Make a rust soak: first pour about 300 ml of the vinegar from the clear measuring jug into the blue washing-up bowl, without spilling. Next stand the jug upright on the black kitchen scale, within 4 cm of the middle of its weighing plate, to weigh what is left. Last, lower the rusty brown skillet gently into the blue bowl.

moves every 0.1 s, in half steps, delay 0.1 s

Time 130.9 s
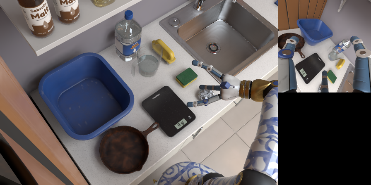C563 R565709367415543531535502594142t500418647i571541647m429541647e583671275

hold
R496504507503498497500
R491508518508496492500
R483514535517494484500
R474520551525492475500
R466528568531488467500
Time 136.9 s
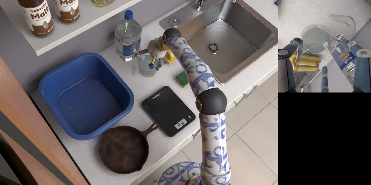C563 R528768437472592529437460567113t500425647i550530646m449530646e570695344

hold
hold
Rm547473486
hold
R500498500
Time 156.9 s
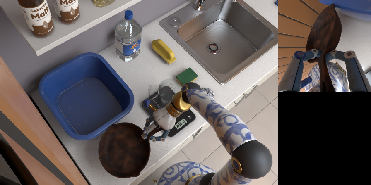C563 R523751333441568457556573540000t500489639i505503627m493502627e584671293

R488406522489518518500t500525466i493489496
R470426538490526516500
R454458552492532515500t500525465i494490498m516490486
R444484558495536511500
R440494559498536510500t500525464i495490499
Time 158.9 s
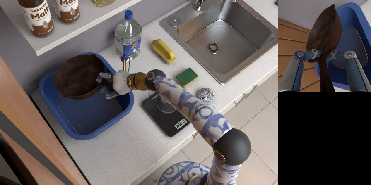C563 R479735379423558525555581481000t500489639i505503627m493503628e573673301

R500490498504500509500i497494503m513485484
R500498498
R502510500503498503500
R500530500500494498500
R498548500499492496500
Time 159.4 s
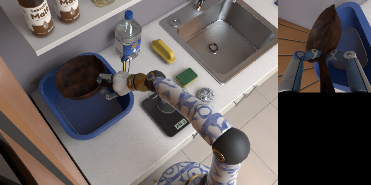C563 R479738380423559525556581482000t500489639i505503627m493502628e572673302

R498562500498492491500i498495503m513484484
R498568501499490489500
R498566501499492489500e462518527
R498554500501494490500e466516520
R500536498501496494500i498496504m512483484e478510515
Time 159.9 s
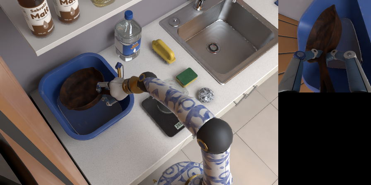C563 R478758380431570516569571484000t500489639i505503627m493502628e564677309

R502524499501500496500e487508511
R502516499500500498500e492506508
R502514499500500498500e492506508
R502514499500500498500e492506508
R502516499500500498500e492506508
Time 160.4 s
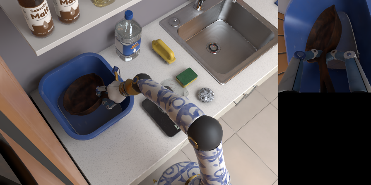C563 R478766380437577514575564483000t500489639i505503627m493502628e558679312

R500516498500500498500e492506508
R500518498500502498500e490508508
R500522498499502496500e487510509
R500526500500500494500t500526465i502496505e485510511
R500526500500500494500t500525469i488491487m514490493e481512512
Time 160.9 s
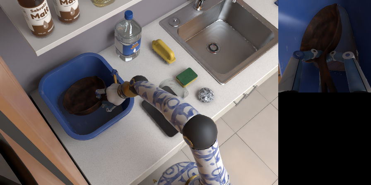C563 R478773380441580513578560483000t500489637i501503626m489500626e555681314

R498528500498500493500e481514512
R500530500498502491500e479516511
R500530502498502491500e477516511
R500528500498502491500e477516511
R500530500498500491500t500524471i489489484m516487490e477516509
